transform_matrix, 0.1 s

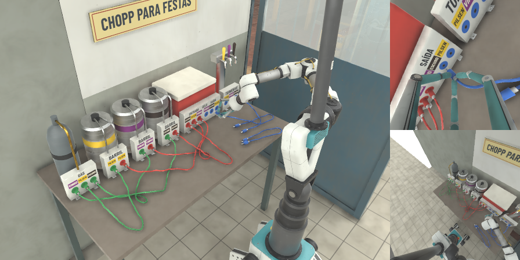R 647 -171 863, 65 2 -76, -76 -2 -65, 12, tips 0 -17 198, 10 4 198, -9 3 198. Base. Camera -390 1072 1973, 56 -56 -61, -70 -71 1
matrix: 0.027 -0.758 0.652 0.647 -1.000 -0.021 0.017 -0.171 0.001 -0.652 -0.758 0.863; gripper: 0.012; thumb: 0.000 -0.017 0.198; index: 0.010 0.004 0.198; middle: -0.009 0.003 0.198
base: 0.000 0.000 0.000

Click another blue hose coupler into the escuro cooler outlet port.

matrix: 0.006 -0.722 0.692 0.655 -1.000 0.000 0.008 -0.167 -0.005 -0.692 -0.722 0.857; gripper: 0.000; thumb: 0.000 -0.014 0.197; index: -0.003 0.000 0.193; middle: 0.003 0.000 0.194
